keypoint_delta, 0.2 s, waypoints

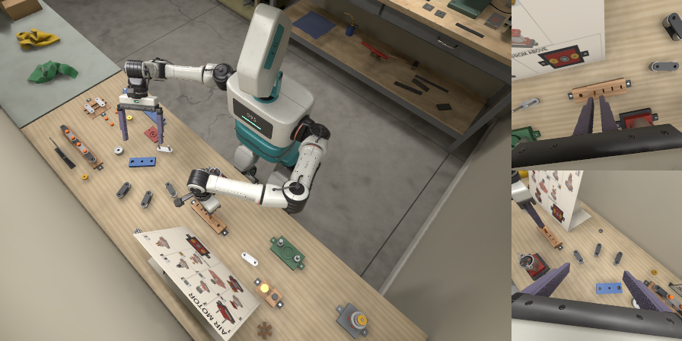R -410 928 641, -5 82 -57, -100 0 9, 128. L -150 1054 396, 0 100 0, -68 0 74, 14. Base. Camera 1151, 3 88 48, 100 -3 0

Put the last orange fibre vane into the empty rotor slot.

R500500500 L500522492498500497501500501 B500500500
